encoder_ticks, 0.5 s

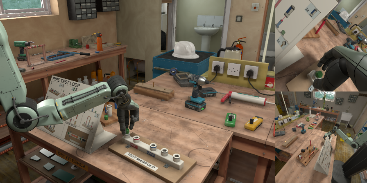R joints 48 3 102 23 -82 -49, 445 -282 955, -9 -4 -100, 100 3 -9, 40, tips 20 26 149, 31 86 150, 8 86 150, -13 48 79. Torso joints 834. Base. Camera -436 -675 1516, 87 33 -37, 35 -94 -2
2597,2079,3212,2308,1110,1488,40,20,26,149,31,86,150,8,86,150,-13,48,79,834,0,0,2048

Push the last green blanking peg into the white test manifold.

2581,2120,3212,2358,1021,1401,43,20,25,149,31,87,150,8,87,150,-13,48,80,834,0,0,2048
